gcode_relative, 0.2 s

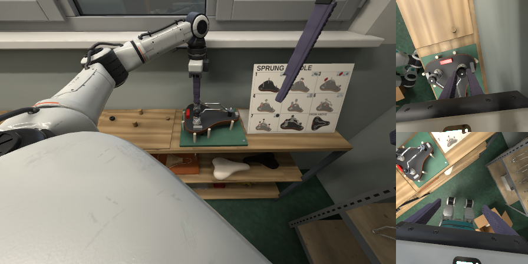R 372 10 353, 0 0 -100, 0 -100 0, 128. L 521 411 138, 0 0 -100, 80 60 0, 30. Base. Camera 130 53 467, 51 46 -73, 67 -75 0

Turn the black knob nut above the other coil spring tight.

T2 G91 G1 X0.0 Y0.0 Z0.0 A0.0 B0.1 C-0.2 S0.2
